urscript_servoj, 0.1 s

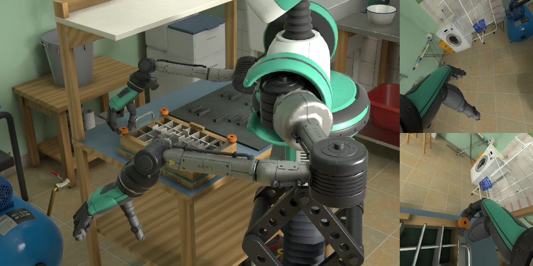R joints 36 33 -17 67 59 -66 -39, 584 -314 894, -1 0 -100, 80 59 -1, 22, tips 13 29 124, 24 67 125, 7 65 125, -10 40 64, -21 39 57. L joints 88 119 -89 129 83 -51 13, 336 448 1069, 0 0 -100, -100 0 0, 96, tips 15 12 123, 21 -106 124, 4 -106 125, -13 -107 122, -28 -104 102. Torso joints 349. Base. Camera -84 1411 1833, 21 -86 -47, -98 -22 -3
servoj([0.6273, 0.5833, -0.3035, 1.1745, 1.0361, -1.1582, -0.6800]) # right
rq_move(196) # right
set_thumb([0.013, 0.029, 0.124]) # right
set_index([0.024, 0.067, 0.125]) # right
set_middle([0.007, 0.065, 0.125]) # right
set_ring([-0.010, 0.040, 0.064]) # right
set_little([-0.021, 0.039, 0.057]) # right
servoj([1.5424, 2.0829, -1.5541, 2.2511, 1.4406, -0.8834, 0.2186]) # left
rq_move(0) # left
set_thumb([0.015, 0.012, 0.123]) # left
set_index([0.021, -0.106, 0.124]) # left
set_middle([0.004, -0.106, 0.125]) # left
set_ring([-0.013, -0.107, 0.122]) # left
set_little([-0.028, -0.104, 0.102]) # left
set_torso([0.349])
set_base([0.000, 0.000, 0.0000])

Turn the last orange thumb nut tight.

servoj([0.4861, 0.5169, -0.2263, 1.4015, 0.5706, -1.1231, -0.0016]) # right
rq_move(236) # right
set_thumb([0.017, 0.044, 0.120]) # right
set_index([0.023, 0.059, 0.123]) # right
set_middle([0.006, 0.058, 0.122]) # right
set_ring([-0.010, 0.040, 0.061]) # right
set_little([-0.020, 0.039, 0.055]) # right
servoj([1.5426, 2.0824, -1.5548, 2.2491, 1.4415, -0.8825, 0.2168]) # left
